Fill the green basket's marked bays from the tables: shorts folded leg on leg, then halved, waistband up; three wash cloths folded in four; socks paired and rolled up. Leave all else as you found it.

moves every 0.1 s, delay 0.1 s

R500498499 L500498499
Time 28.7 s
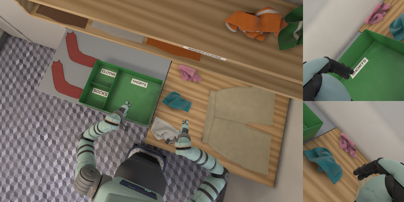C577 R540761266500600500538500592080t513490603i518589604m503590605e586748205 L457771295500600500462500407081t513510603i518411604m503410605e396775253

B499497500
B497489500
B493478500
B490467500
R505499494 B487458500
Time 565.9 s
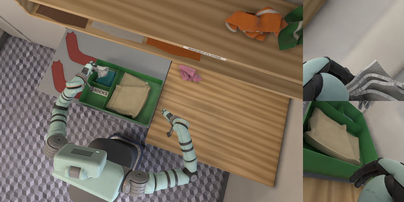C577 R519784288499600500445500583048t513509604i518569605m503570605e549765203 L408758363515588545471547417011t513474605i518451606m503451605e347783304

hold
hold
hold
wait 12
L500499500
L502502504500499500500
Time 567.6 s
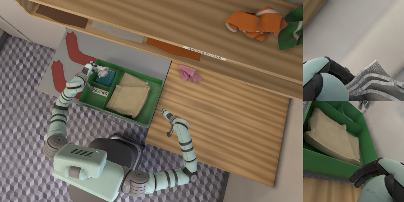C577 R519784288499600500445500583048t513509604i518569605m503570605e549765203 L408758363515588545471547417011t513474605i518451606m503451605e347783304

L503506508
L505508510500498499500
L505510510
L504511508500498500500
L502513506500497500500
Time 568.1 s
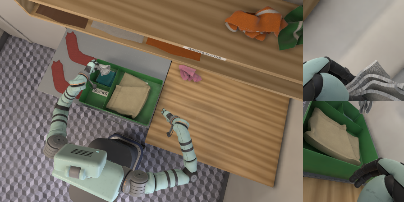C577 R519784288499600500445500583048t513509604i518569605m503570605e549765203 L410761367515588545473547416011t513474605i518451606m503451605e349784304

L502514505
L502516504500498500500
L501517504500498500500
L501518504500498500500
L502517504500498500500
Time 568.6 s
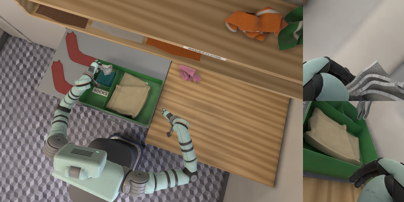C577 R519784288499600500445500583048t513509604i518569605m503570605e549765203 L411771371512588545477547415011t513474605i518451606m503451605e349788301

L502517504500498500500
L501516504501498500500
L502515504501498500500
L502515504
L501514504
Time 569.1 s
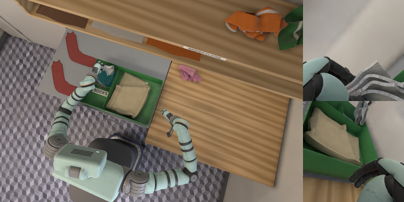C577 R519784288499600500445500583048t513509604i518569605m503570605e549765203 L413781374510588546480547414011t513474605i518451606m503451605e350792298

L501513503
L501511503
L500506502
hold
hold
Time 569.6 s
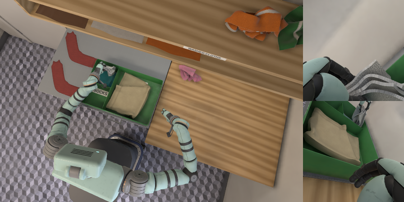C577 R519784288499600500445500583048t513509604i518569605m503570605e549765203 L414788376510588546480547414011t512474605i518451606m503451605e350793297

hold
hold
hold
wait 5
L499501498
L498504496
